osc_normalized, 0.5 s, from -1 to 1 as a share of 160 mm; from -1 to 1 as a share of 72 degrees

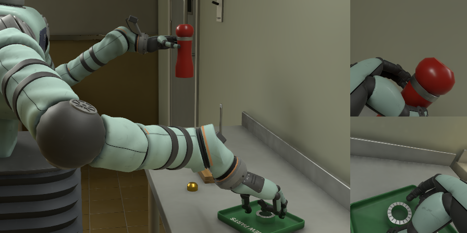R 540 -306 25, 26 43 -86, 85 -53 0, 35, tips 13 7 105, 13 72 106, 5 37 62. L 498 312 294, 60 -79 -12, -79 -61 0, 37, tips 13 -14 104, 20 -64 105, 6 -63 105. Base. Camera 206 -1168 428, 17 96 -23, 98 -18 0

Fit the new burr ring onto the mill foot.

[0.012, 0.020, -0.033, 0.000, 0.000, 0.000, 0.22, -0.001, 0.019, 0.000, 0.000, -0.020, 0.000, 0.000, 0.000, 0.000, 0.000, 0.000, 0.000, 0.000, 0.000, 0.000, 0.45, 0.000, 0.000, 0.000, 0.000, 0.000, 0.000, 0.000, 0.000, 0.000, 0.000, 0.000, 0.000]
